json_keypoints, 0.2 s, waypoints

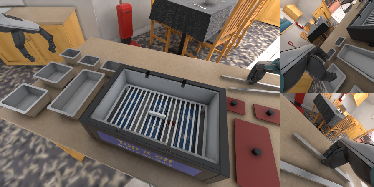R 641 -530 5, 0 0 -100, 95 -32 0, 7, tips 15 36 125, 21 57 126, 4 58 125. L 596 350 184, 0 0 -100, -82 58 0, 57, tips 15 -11 124, 21 -83 126, 4 -83 126. Base. Head 0 50. Camera 183 0 456, 64 0 -77, 0 -100 0
{"right": {"points": [641.0, -530.3, 125.3, 628.2, -525.8, 5.3, 653.5, -534.4, 5.3], "thumb": [15.1, 35.5, 124.5], "index": [21.3, 56.7, 126.2], "middle": [4.2, 57.7, 125.0]}, "left": {"points": [596.2, 350.4, 304.4, 564.6, 372.2, 184.4, 627.6, 327.8, 184.5], "thumb": [15.0, -10.8, 124.5], "index": [21.4, -82.6, 125.7], "middle": [3.8, -83.4, 125.7]}, "base": [0.0, 0.0, 0.000], "head": [0.002, 0.874]}

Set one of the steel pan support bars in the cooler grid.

{"right": {"points": [640.9, -529.8, 147.5, 631.3, -526.4, 27.5, 650.2, -532.8, 27.5], "thumb": [17.1, 55.9, 116.8], "index": [20.2, 43.3, 121.1], "middle": [4.8, 52.3, 122.3]}, "left": {"points": [596.2, 350.4, 304.5, 564.4, 372.4, 184.4, 627.9, 327.7, 184.5], "thumb": [14.8, -10.9, 124.5], "index": [21.4, -82.4, 125.7], "middle": [3.8, -83.2, 125.7]}, "base": [0.0, -0.1, 0.000], "head": [0.004, 0.873]}
